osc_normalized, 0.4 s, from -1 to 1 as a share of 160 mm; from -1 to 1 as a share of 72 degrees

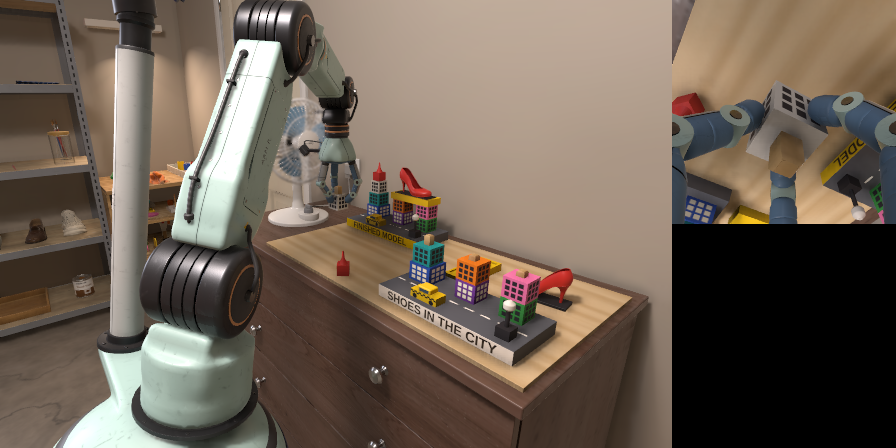R 412 290 1039, 0 1 -100, 100 3 0, 34, tips 0 -22 146, 23 13 146, -24 13 146. Base. Camera -187 -481 1275, 58 76 -30, 79 -61 -1

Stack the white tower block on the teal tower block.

[0.035, -0.588, 0.051, -0.001, 0.003, -0.007, 0.73, 0.000, 0.000, 0.000, 0.000, 0.000, 0.000, 0.007, 0.007, -0.004, 0.000, 0.000, 0.000]
